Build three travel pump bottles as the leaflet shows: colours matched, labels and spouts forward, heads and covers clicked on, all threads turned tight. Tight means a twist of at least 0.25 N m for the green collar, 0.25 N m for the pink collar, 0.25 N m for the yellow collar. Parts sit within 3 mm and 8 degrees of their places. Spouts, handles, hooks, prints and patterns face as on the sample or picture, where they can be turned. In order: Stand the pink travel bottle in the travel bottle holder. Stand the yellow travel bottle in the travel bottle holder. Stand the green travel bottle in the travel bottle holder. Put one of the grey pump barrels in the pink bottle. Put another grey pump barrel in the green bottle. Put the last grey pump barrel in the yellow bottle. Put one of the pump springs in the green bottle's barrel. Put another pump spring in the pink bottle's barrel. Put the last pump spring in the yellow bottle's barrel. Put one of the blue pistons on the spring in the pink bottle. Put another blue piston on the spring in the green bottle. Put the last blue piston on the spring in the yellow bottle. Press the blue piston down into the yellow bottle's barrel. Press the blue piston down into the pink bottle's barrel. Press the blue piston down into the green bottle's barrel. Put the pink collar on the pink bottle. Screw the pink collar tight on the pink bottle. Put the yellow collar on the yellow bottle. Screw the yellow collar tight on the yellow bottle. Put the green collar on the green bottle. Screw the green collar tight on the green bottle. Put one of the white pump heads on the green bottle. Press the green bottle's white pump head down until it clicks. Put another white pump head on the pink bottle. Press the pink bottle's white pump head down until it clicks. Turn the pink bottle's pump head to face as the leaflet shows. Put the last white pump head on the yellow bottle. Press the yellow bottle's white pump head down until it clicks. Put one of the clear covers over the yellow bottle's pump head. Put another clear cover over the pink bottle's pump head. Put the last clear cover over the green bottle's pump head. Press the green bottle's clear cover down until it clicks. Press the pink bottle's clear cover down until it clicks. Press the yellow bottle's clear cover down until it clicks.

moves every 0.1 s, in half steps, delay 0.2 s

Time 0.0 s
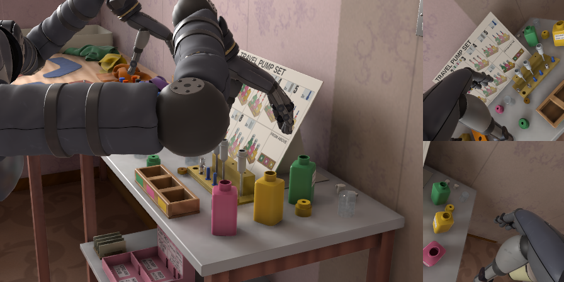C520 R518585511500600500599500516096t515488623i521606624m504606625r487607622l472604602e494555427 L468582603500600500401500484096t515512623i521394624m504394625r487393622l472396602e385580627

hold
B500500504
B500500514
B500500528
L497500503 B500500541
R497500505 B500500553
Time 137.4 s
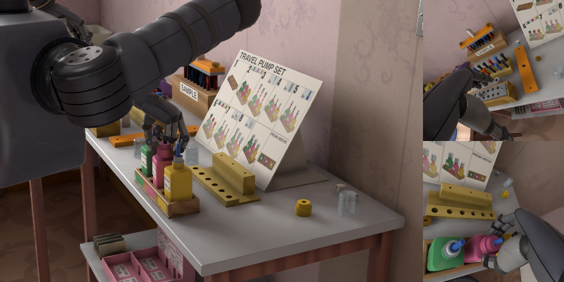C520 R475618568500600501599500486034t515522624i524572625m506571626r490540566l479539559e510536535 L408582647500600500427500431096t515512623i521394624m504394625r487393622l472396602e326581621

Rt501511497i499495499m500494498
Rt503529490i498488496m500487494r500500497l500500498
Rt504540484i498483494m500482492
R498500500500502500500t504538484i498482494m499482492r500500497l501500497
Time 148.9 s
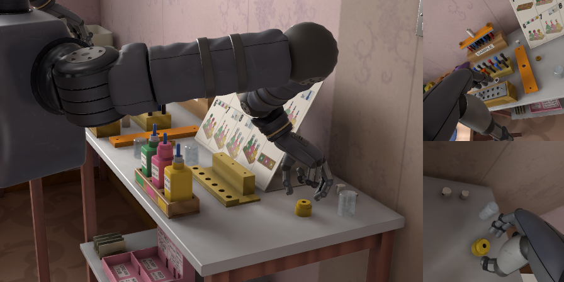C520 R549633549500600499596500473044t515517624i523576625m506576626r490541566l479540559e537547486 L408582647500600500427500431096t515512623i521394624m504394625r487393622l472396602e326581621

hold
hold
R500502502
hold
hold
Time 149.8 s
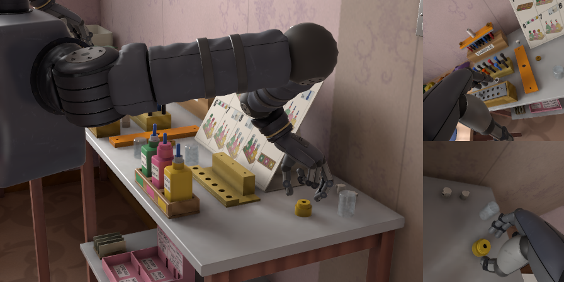C520 R550634549500600500596500473044t515517624i523576625m506576626r490541566l479540559e537547486 L408582647500600500427500431096t515512623i521394624m504394625r487393622l472396602e326581621

R500528502e503526503
R502528500e503530497
R501524498e502526500
R500514500e501516498
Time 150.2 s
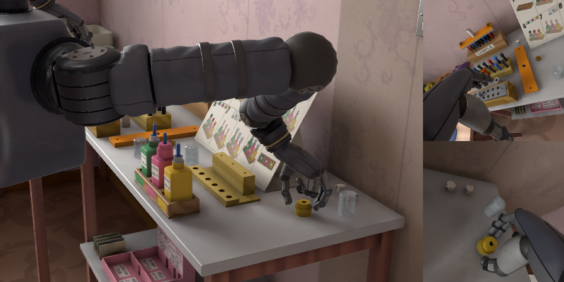C520 R549640549500600499596500474044t515517624i523576625m506576626r490541566l479540559e537551487 L408582647500600500427500431096t515512623i521394624m504394625r487393622l472396602e326581621

hold
hold
hold
hold
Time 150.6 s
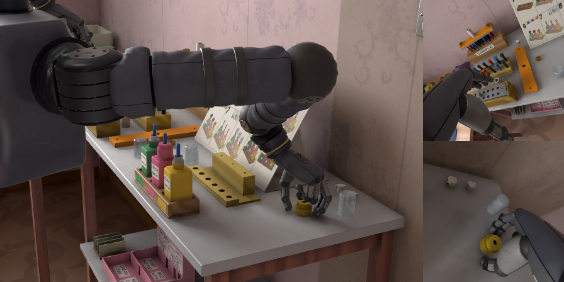C520 R550643549500600500596500474044t515517624i523576625m506576626r490541566l479540559e537555487 L408582647500600500427500431096t515512623i521394624m504394625r487393622l472396602e326581621

Rt500504500i500496500m500495500
Rt500505500i500495500
Ri500495500m500495500
Rt500504500i500495500m500495500
Ri500495500m501495500
Rt500503500i500495500m501495500
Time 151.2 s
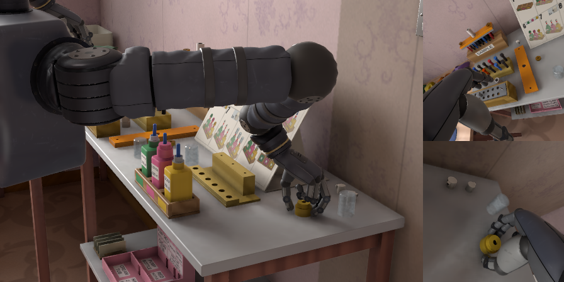C520 R550643549500600500596500474035t515521624i523572625m506571626r490541566l479540559e537555487 L408582647500600500427500431096t515512623i521394624m504394625r487393622l472396602e326581621

Rt500501500i500499500m500499499
Rt501509498i500497499m499496498r500500499
Rt501518496i499494498m499493497r500500497l500500497
Rt502522494i499491497m500490496
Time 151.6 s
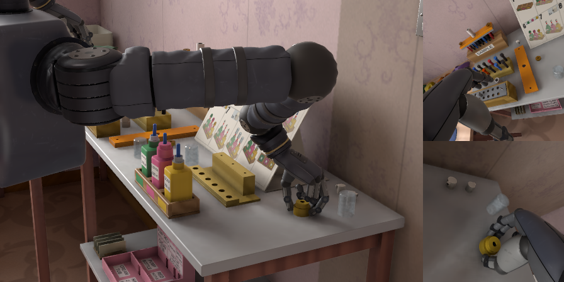C520 R550643549500600500596500474031t515521624i524568626m507567626r490541566l479540559e537555487 L408582647500600500427500431096t515512623i521394624m504394625r487393622l472396602e326581621

R500498500t502520495i499490497r500500497
R498484500i499489497m500489496r500500497l501501498
R496466499t501520495l501501498
R482442501r500500497l501501498
